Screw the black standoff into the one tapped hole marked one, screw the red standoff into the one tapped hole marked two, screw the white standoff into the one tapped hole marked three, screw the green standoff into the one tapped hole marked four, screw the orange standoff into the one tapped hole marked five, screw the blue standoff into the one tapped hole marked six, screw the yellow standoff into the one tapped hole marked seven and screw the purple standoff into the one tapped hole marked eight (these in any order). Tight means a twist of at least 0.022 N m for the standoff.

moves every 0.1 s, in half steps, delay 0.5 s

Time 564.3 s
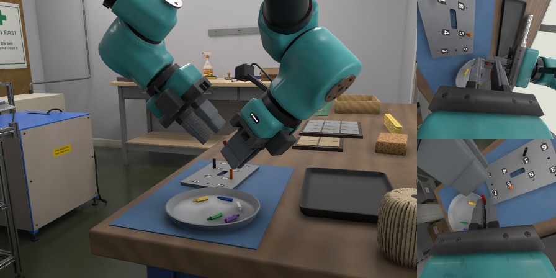C513 R506543392439573531561519577005 L500532400568573493566435463022

L504500499500500500496
L506500500
L511504500
L513506499
L512510498
L512512498
L512512498
L510510498
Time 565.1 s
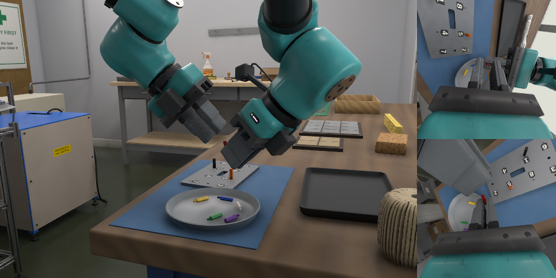C513 R506543392439573531561519577005 L501532400568573493566435463018

L506508500
L504504500
hold
hold
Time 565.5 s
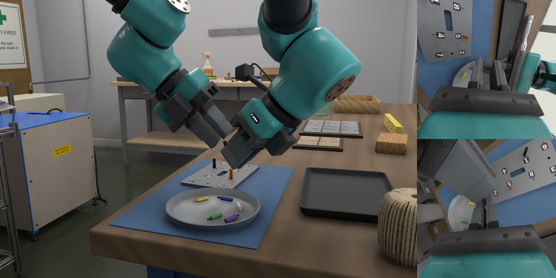C513 R506543392439573531561519577005 L503534400568573492566435463018

L500502500502500499482
hold
hold
L498502501
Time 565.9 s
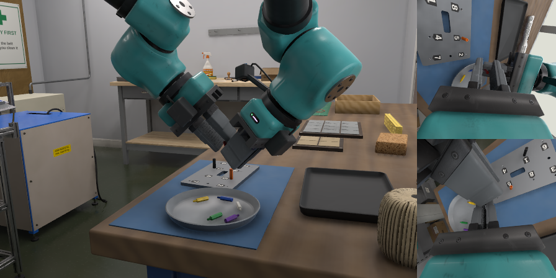C513 R506543392439573531561519577005 L505536400568573493566435463018

R502498499
hold
hold
R502498499500500500510
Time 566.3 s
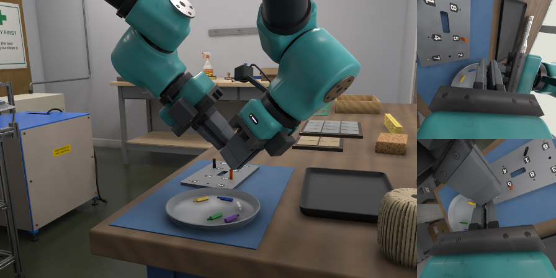C513 R506544392439573530561519577005 L505536400568573493566435463006

R502498499500500500509
hold
hold
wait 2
R504500499
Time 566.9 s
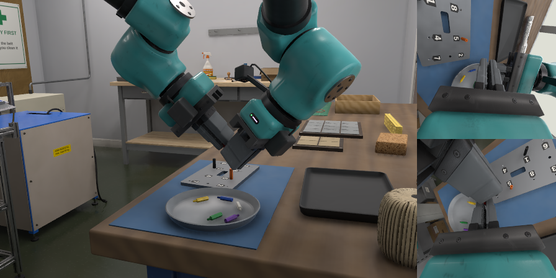C513 R506544392439573530561519577005 L505536400568573493566435463004

R509500495
R521494481 L500500500504504500500
R534486466 L502500499511512502500
R551472448 L504502499526528505500
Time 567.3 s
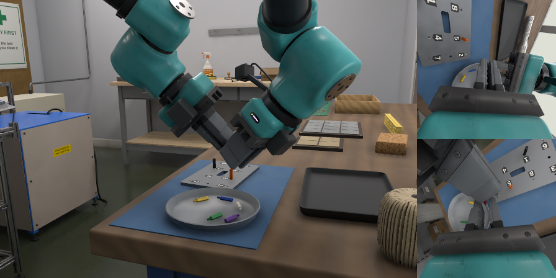C513 R507543392439573530561519577014 L505536400568573493566435463004

R562460433 L506506500540546508500
R572448421504498499500 L508506499550558508500
R575446416507492497500 L508508499555566509500
R568452425514482492500 L507510497556570511500
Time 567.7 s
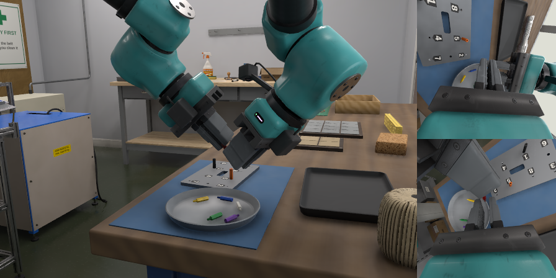C513 R509543390439573530561519577014 L505536400568573493566435461004

R554462441525470486500 L507518497552572512500
R534476461536456482500 L508524499544564509500
R515490483545444476500 L506530500533550507500
R503498497549438472500 L504528500521530505500
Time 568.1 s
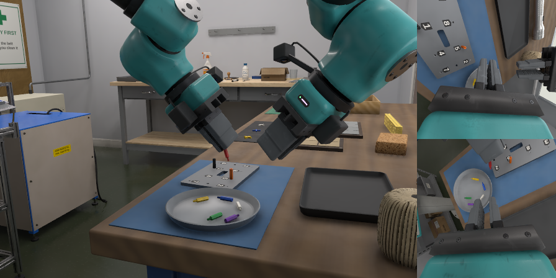C513 R522535376439573531561518577014 L506537399562578493551454427004

R500500500554434473500 L502528499510514503500
R500500500556434472500 L499522498
R501500502558434471500 L500514500
R500500500556434472500 L500506500
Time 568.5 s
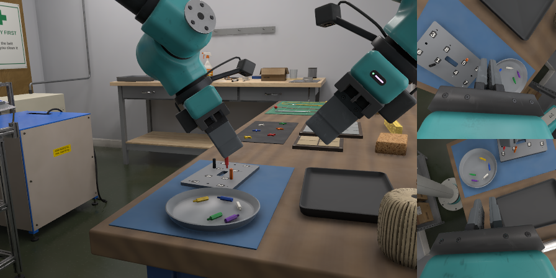C513 R534526362439573531543497590014 L508541399552585495506490401004

R500502500555434470500
R500500500555432470500
R500500500555434470500
R500500500556434472500
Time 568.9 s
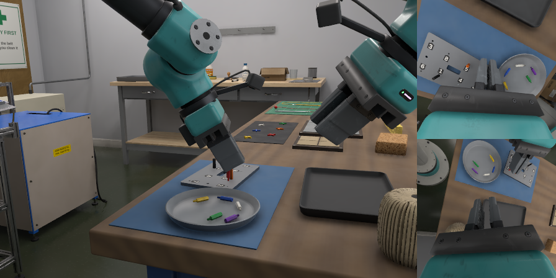C513 R534526362439573530499461592014 L508546399549587496491500400004

R500498500554434473500
R500500500548442475500
R500500500542452480500
R500500500530464484500
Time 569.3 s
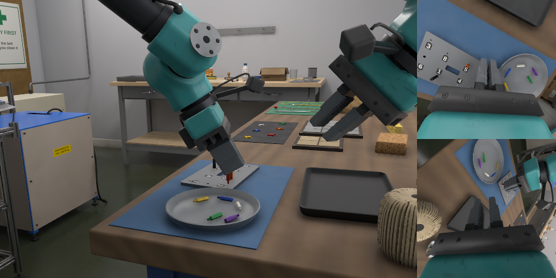C513 R534526362439573530443433547014 L508547399550587496492500400004

R500500500520478490500
R500500500510488494500
hold
hold
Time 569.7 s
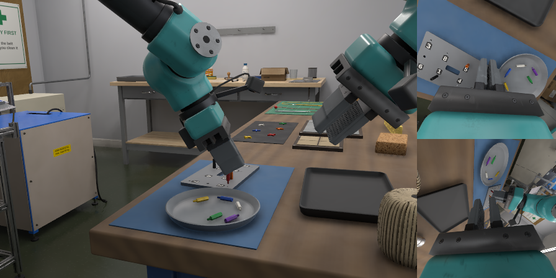C513 R534526362439573530421440487014 L508547399550587496492500400004

hold
hold
hold
L498502501
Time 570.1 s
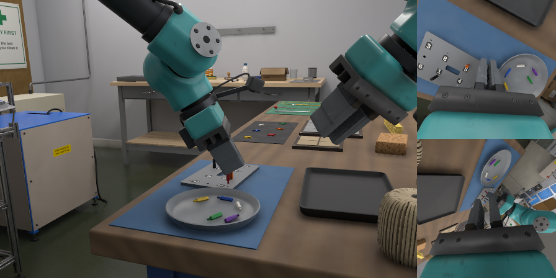C513 R534526362439573531422451462014 L508547399550587496492500400004

L496502500
L491502499
L491502499
L493504498
L499504498
L504502500
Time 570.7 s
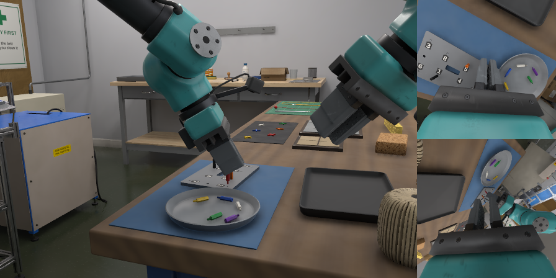C513 R534526362439573531422451462014 L508547399550587496492500400004

L504502500
L504502500
L504502500
L504504500
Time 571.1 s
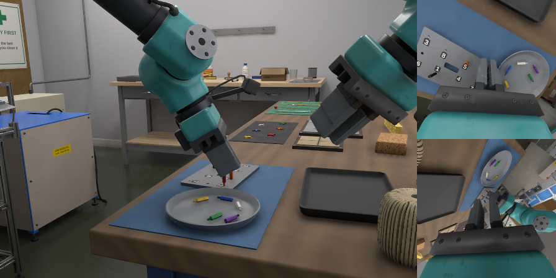C513 R534526362439573531422451462014 L506548399550587496492500400004

hold
L500500500
hold
hold
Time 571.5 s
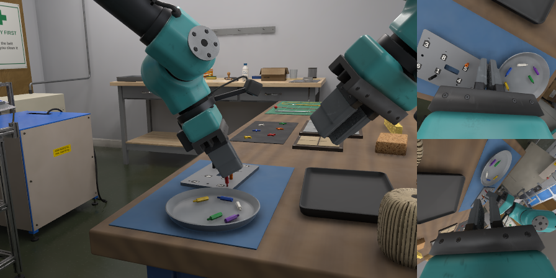C513 R534526362439573531422451462014 L507548399549587496492500400004

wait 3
L502500499500502500500
L502500499501516504500
L503502497502530510500
L502502495502548510500
L500502494501562504500
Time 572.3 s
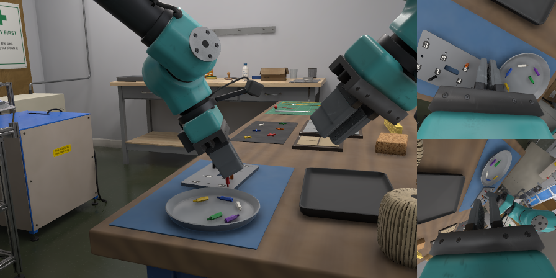C513 R534526362439573531422451462014 L508549399549587496492500400004

L497500497495566493500
L493500498490566485500
L493500498487568483500
L493500498490566491500
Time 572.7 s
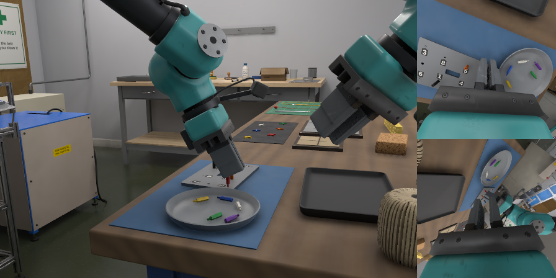C513 R534526362439573531422451462014 L508549398545589491480500402004

L497500497500556500500
L499502496510542505500
L499498498510522503500
L499492498
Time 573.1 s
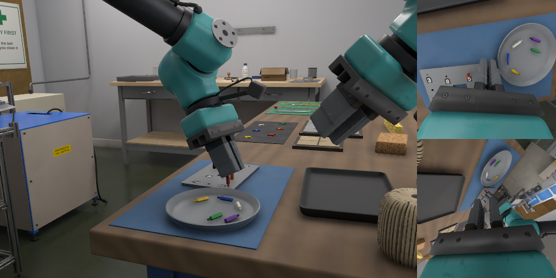C513 R534526362439573531422451462014 L507549397538587468437500422004

L500492500500500500500
hold
hold
hold
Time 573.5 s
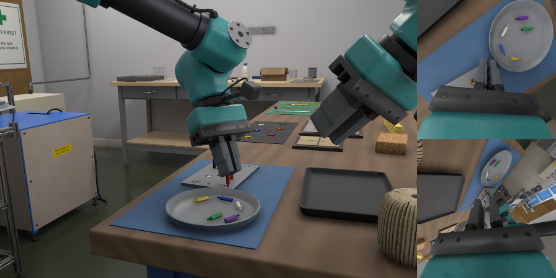C513 R534526362439573531422451462014 L506549396522587455410500457004

hold
L500504500
L500508500500500500510
L500506500500500500508
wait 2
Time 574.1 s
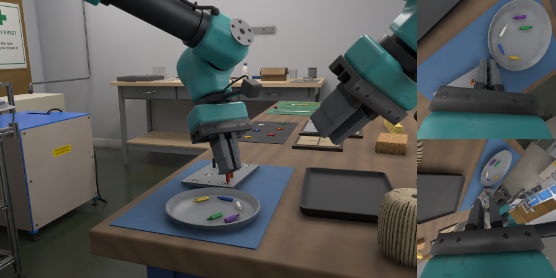C513 R534526362439573531422451462014 L506548396521587455409500458004

L500500500500498500500
L501500502500482500500
L503500501501462502500
L503500503504438505500
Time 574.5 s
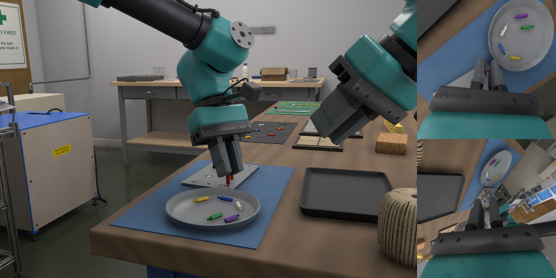C513 R534526362439573531422451462014 L506549396521587455409500457012

L504502505507420508500
L503502507511422513500
L500504506511434517500
L500502504510440520500
L498504505509440522500
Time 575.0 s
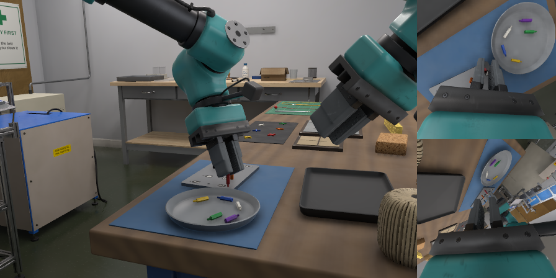C513 R534526362439573531422451462014 L506549397527587459417500445012

L497502503505440524500
L495504504503438525500
L494504502500430528500
L496504500495420532500
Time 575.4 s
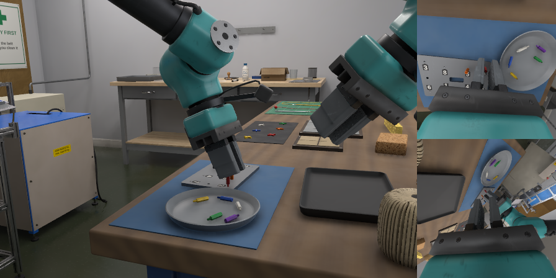C513 R534526362439573531422451462014 L507549398535592483459499409012

L496504500491414527500
L496502500492408518500
L497502499493404509500
L500502500497402503500
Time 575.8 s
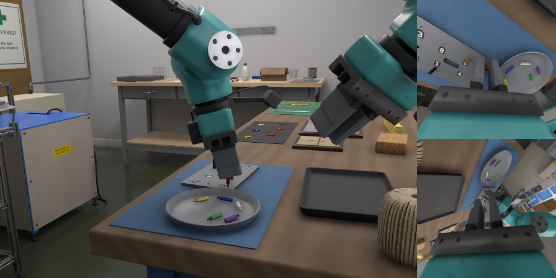C513 R534526362439573531422451462014 L506550399522598500503499400012

L500500500500404500500
L500500500500406500500
L500500500500404500500
L500500500500406500500
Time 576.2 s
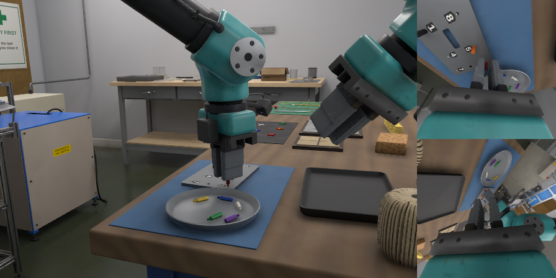C513 R534526362439573531422451462014 L505551399503600502555500417012

L500498500500406500500
L500500500500404500500
L500502500500404500500
L500500500500406500500
